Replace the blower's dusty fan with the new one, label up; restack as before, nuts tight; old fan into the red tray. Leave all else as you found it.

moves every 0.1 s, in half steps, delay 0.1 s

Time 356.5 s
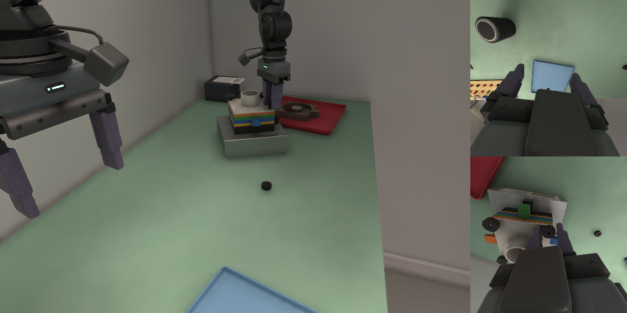C529 R524580463500600500566500425032e565472511 L454550321500600500552500585094e470462253

R500500500500450500500
hold
hold
hold
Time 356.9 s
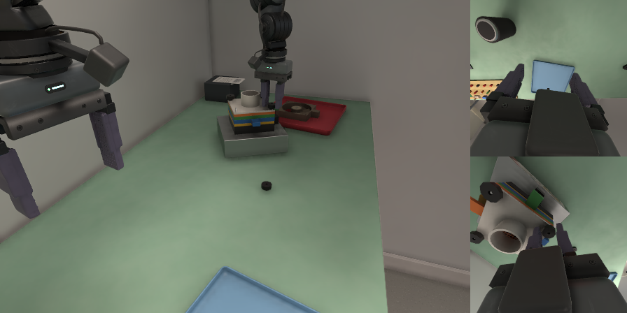C529 R524580463500600500587500451032e565472511 L454550321500600500552500585094e470462253

hold
hold
R500502500
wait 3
R500500500500500500486
hold
hold
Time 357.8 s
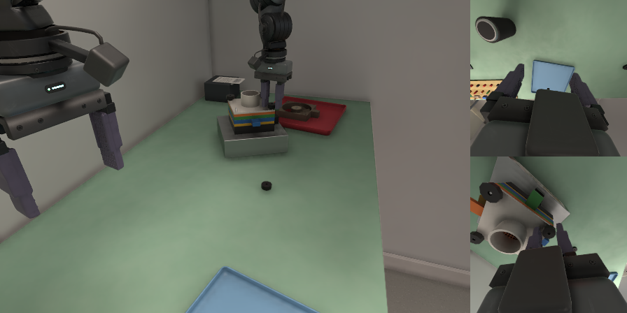C529 R524580463500600500587500450032e565472511 L454550321500600500552500585094e470462253

hold
hold
hold
R500500500500518500500
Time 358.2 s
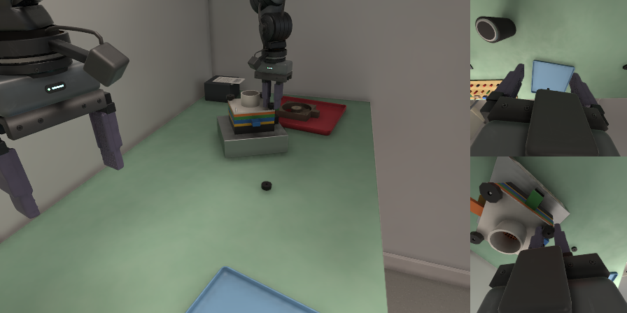C529 R524580463500600500586500449024e565472511 L454550321500600500552500585094e470462253

R500500500500560500500
R500500500500596500490e506506501
R500500500500610500500
R500500500500612500500
